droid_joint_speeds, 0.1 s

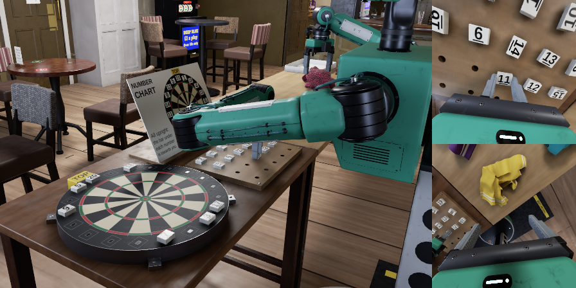R joints 104 91 -77 121 -76 112 -118, 394 -480 256, -1 0 -100, -48 -88 0, 110. L joints 76 10 -88 106 75 -93 103, 454 -74 20, 0 0 -100, 13 -99 0, 33. Torso joints 572. Base. Camera -64 1085 545, 47 -80 -37, -86 -52 2

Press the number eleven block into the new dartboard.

[0.00, -0.01, 0.00, 0.00, 0.00, 0.00, 0.01, 0.00, 0.15, 0.15, 0.19, 0.16, 0.21, -0.16, -0.01, 0.79, -0.001, 0.000, 0.000, 0.00]
